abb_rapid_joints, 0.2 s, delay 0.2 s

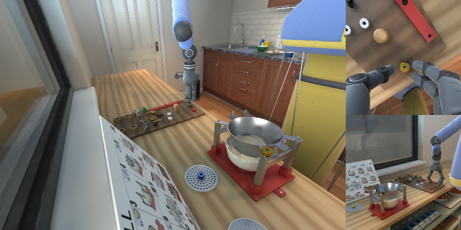R joints 99 66 -135 124 -56 -17 -81, 502 -427 58, 0 0 -100, -74 -68 0, 37, tips 0 -30 177, 15 29 178, -15 29 178. Torso joints 917. Base. Camera 1030 261 455, -44 -75 -49, -84 54 -6
MoveAbsJ [98.9,65.6,-135.5,124.1,-55.8,-16.9,-80.8], vmax, fine, tool0;
g_MoveTo 37.1;
Set_thumb [0.0,-30.4,176.8];
Set_index [15.2,28.9,177.7];
Set_middle [-15.2,29.5,178.1];
Set_torso [916.9];
Set_base [0.0,0.0,0.0];

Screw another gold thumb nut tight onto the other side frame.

MoveAbsJ [93.4,66.3,-130.8,123.0,-56.4,-18.5,-82.1], vmax, fine, tool0;
g_MoveTo 37.0;
Set_thumb [0.0,-30.3,176.9];
Set_index [15.2,29.0,177.8];
Set_middle [-15.2,29.6,178.0];
Set_base [0.1,0.0,0.0];
